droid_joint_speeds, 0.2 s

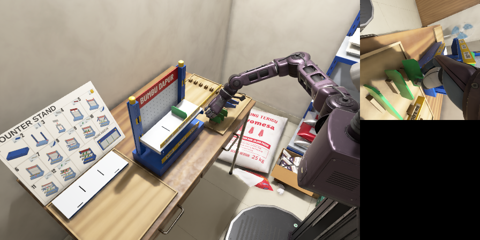R joints 85 67 -108 96 114 -34 -86, 513 -258 55, 45 -9 -89, 5 100 -7, 0, tips 13 34 105, 18 46 106, 3 44 105, -11 42 103, -24 41 92. Torso joints 574. Base. Camera 291 555 873, 30 -63 -72, -90 -44 0

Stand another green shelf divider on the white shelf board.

[0.52, 0.08, -0.18, 0.22, -0.05, -0.22, 0.30, 1.00, 0.000, 0.000, 0.000, 0.000, 0.000, 0.000, 0.000, 0.000, 0.000, 0.001, -0.005, -0.001, 0.000, 0.000, 0.000, -0.006, 0.000, 0.000, 0.00]
